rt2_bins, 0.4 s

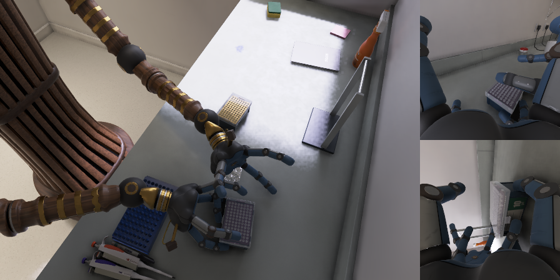R 970 -174 73, 96 23 -18, -29 66 -70, 147, tips 0 -82 179, 82 -7 178, -9 84 178, -83 0 179. L 1003 -107 122, 79 -61 -1, -43 -56 71, 195, tips 0 137 159, 137 0 162, 0 -137 162, -137 0 162. Camera 1002 -414 823, -22 50 -84, 91 42 1

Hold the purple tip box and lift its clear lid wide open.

0 128 128 126 128 128 128 86 128 128 128 128 129 128 128 127 128 128 128 128 131 127 125 128 128 128 0 128 128 128 128 128 128 128 128 128 128 128 128
